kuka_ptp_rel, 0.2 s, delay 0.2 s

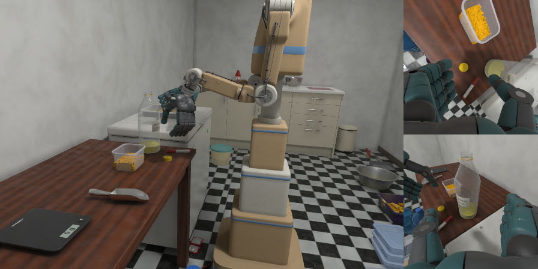R joints 6 4 86 64 -58 18, 558 -56 1007, 51 76 -41, 83 -56 0, 156, tips 0 -97 180, 43 94 184, 14 94 184, -14 94 184, -43 94 184. L joints -1 -1 108 0 -83 151, 477 234 956, 41 -2 -91, 80 -48 37, 84, tips 0 57 180, 43 -53 183, 14 -53 183, -14 -53 183, -43 -53 183. Torso joints 744. Camera 91 1483 1286, 18 -94 -27, -98 -19 3

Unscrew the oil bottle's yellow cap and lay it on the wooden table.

END
